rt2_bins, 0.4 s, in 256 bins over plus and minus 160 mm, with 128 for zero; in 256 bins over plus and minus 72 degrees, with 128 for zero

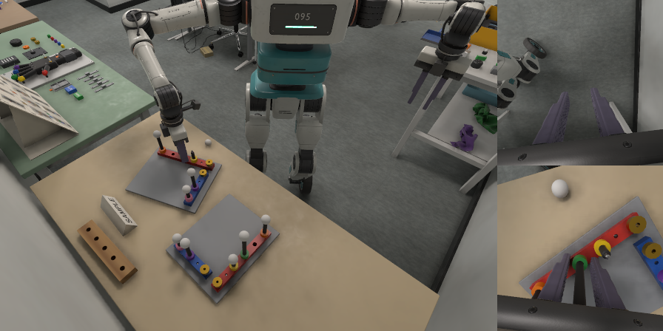R 405 -402 39, 0 0 -100, 89 45 0, 35. L 309 400 227, 0 0 -100, 60 80 0, 37. Base. Camera 1074 -139 804, -63 -2 -77, -3 100 0

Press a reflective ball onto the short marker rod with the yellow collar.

0 128 128 137 128 128 128 186 128 128 128 128 128 128 180 128 128 128
